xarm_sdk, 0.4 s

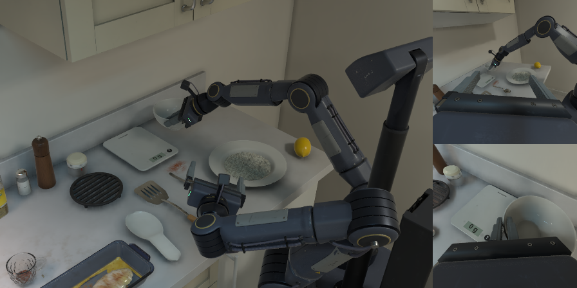R 750 -77 105, 70 36 -62, 55 -82 16, 10. L 284 204 288, 63 -77 -7, -75 -59 -29, 110. Camera -364 960 1054, 54 -63 -56, -74 -68 4
right.set_servo_cartesian([750.3, -76.9, 104.7, 165.8, -50.4, 45.0])
right.set_gripper_position(79)
left.set_servo_cartesian([284.2, 204.3, 287.5, -104.0, -72.3, -127.3])
left.set_gripper_position(850)

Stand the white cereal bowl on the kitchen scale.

right.set_servo_cartesian([761.1, 16.0, 103.9, 165.2, -50.6, 53.1])
right.set_gripper_position(0)
left.set_servo_cartesian([284.2, 204.9, 287.4, -103.8, -72.3, -127.5])
